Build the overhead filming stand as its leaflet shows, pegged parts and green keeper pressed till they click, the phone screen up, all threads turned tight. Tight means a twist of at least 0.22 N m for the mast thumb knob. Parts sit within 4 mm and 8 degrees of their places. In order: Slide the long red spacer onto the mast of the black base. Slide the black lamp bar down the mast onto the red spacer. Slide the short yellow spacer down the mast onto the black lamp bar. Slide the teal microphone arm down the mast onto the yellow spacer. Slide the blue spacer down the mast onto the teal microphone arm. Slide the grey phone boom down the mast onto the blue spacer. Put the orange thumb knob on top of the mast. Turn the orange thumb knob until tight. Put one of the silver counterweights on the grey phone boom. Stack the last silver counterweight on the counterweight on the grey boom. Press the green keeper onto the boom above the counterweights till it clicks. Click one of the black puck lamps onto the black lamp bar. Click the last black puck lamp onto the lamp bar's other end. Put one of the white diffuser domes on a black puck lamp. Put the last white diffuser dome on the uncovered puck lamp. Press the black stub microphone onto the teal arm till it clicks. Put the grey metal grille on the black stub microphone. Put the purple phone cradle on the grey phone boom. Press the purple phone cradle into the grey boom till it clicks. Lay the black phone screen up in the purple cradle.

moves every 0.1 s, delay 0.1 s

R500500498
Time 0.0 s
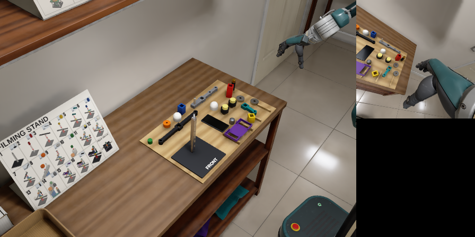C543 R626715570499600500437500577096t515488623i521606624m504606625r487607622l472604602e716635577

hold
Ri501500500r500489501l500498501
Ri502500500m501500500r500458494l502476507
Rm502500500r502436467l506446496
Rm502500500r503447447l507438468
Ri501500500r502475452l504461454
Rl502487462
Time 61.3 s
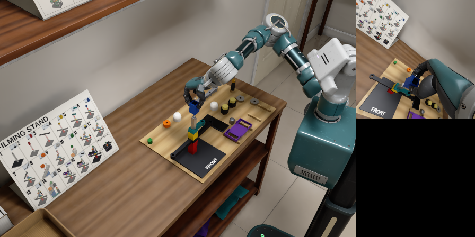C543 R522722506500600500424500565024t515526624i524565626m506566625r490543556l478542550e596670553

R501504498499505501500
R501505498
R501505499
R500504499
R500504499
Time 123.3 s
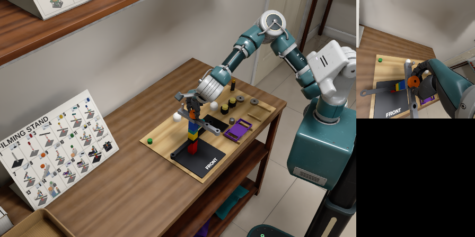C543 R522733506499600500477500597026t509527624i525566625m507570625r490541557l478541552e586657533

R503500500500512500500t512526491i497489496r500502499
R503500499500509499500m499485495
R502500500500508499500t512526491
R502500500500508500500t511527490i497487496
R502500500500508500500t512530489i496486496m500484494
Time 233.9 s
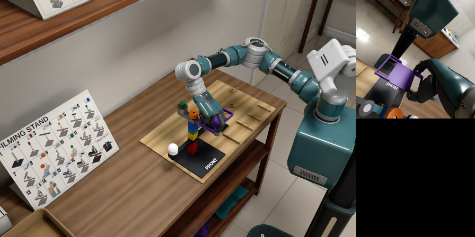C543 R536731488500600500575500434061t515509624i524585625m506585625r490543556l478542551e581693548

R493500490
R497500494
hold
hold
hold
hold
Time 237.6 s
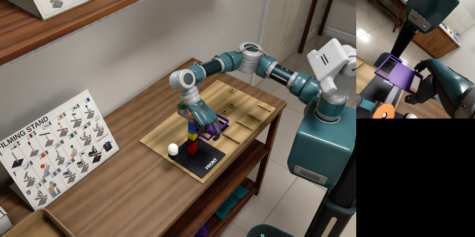C543 R533736484501600502575501434081t515499624i524595625m507595625r490541559l478540554e576695542

Rr500499505
Rl500499504
Rt500501500
hold
R501498499t500503500i500498500m499497500r500500501
R503492501t500508500i500492500m499492500
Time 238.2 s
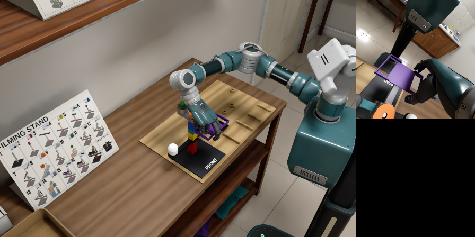C543 R533736484501600502575501434079t515499624i523594625m507594626r490540565l478539559e576695543

R505487503499500500500t500512500i500488500m500488500
R509490508t500512500i500488500m500488500
R512496512499500501500t500511500i500488500m500488500
R512500513t500509500i500495500m500495500
R511501511499500500500t500502500i500495500m500495500
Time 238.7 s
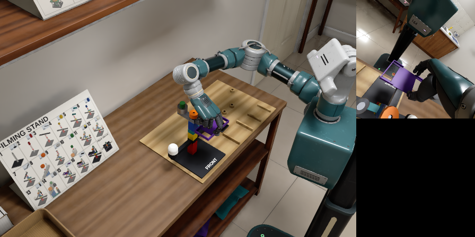C543 R536732488500600501575501434051t515513624i523580626m506580626r490540566l478539560e580694547

R506503506t500502500
R502504501t500502500
R500503498t501514498i500493499m500493498r500501498l501501498
Rt500502500i500499500m500499500r500501500l501500500
Rm500501500
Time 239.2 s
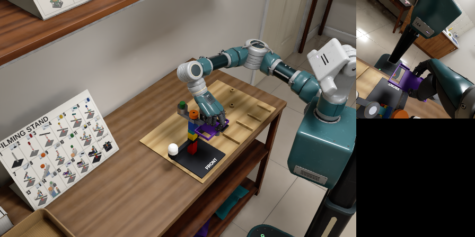C543 R539734491500600500575500434038t515520624i523574625m506574625r490540566l478539559e583696550

Rr500500501
R501500498
R501502498i500501500e502497501
R501505499e501500501
R500505499
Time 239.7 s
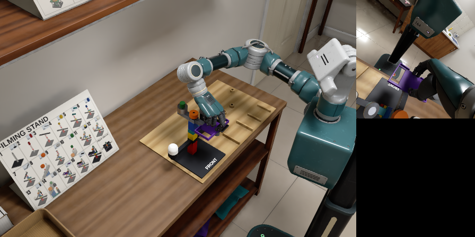C543 R539734491500600500575500434039t515520625i523574625m506574625r490541566l479539560e583695550

R500505499
R500507498
R500510499t500499500
R500512499
R500513499
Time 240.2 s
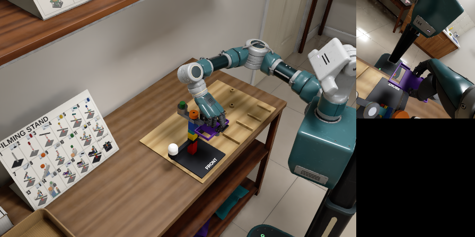C543 R539735491499600500575501434040t515520624i524574625m506574625r490541566l479539560e583696550

R500515499
R500517499
R500519500t499500501
R500522500
R499500499t500506500i500498500m500498500r500500499l500500499
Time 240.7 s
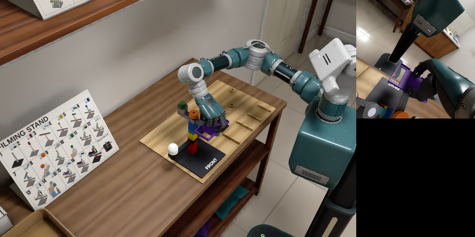C543 R539736491499600500575501434040t515519624i523574625m506574625r490541566l479539560e583696550

R498500500t501511499i500496500m500496500r500500497l500500497
R499502499499500500500t501514497i500494499m500494498
Rt501511498m500496499r500500497
Rr500500497l501501497
hold
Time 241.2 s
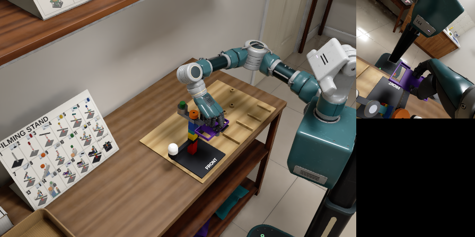C543 R538736491499600500575501434023t516530622i523568624m506568624r490540563l479539557e583697550

Rt499487502i501508502m500506502r500500504l500500503
Ri501510502
R501500499t499486502i501511502
Rt499490501i501509501m500504500
Ri500506501m500502500l500500501
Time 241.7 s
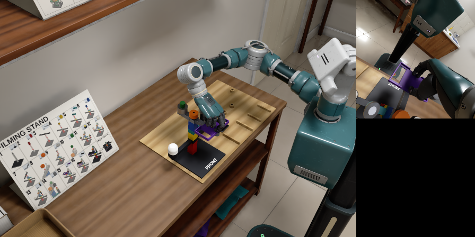C543 R539735491499600500575500434035t515522624i524573625m506573625r490540566l479539559e583697550

R501496503500503500500t500489500i500510500m500507500
R502488509500508500500t500483500i500516499m500510500
R505486521500516500500t500484500i500515499m500514500e522494518
R508490532500524500500t500490500i500509500m500512500e535494526
R509494539499530500500i500503500m500508500
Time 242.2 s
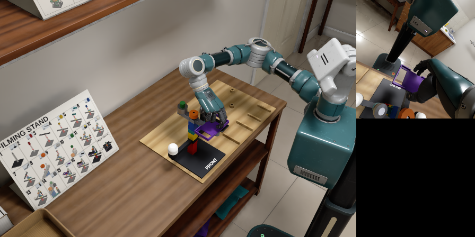C543 R540732496500600500566500425066t515505624i524589625m506584625r490540566l479539560e588695554

R509495541499532500500i500499500
R508495541500532500500t500501500
R508495541500532500500e546498519
R509495541500532500500
R509495541500532500500
